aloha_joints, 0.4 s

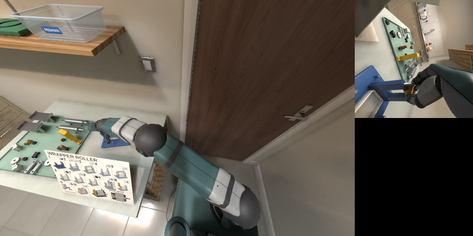R joints -73 61 63 3 -40, 309 760 146, 48 24 -84, -24 96 14, 17, tips 15 33 124, 21 63 125, 4 67 125. Torso joints 660. Base. Camera 12 190 803, 59 13 -80, 21 -98 0
[-1.266, 1.058, 1.095, 0.045, -0.701, 0.18, 0.015, 0.033, 0.124, 0.021, 0.063, 0.125, 0.004, 0.067, 0.125, 0.660, 0.000, 0.000, 0.000]

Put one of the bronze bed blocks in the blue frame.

[-1.271, 1.088, 1.109, -0.005, -0.735, 0.02, 0.015, 0.041, 0.121, 0.020, 0.056, 0.123, 0.004, 0.065, 0.124, 0.660, 0.000, 0.000, 0.000]
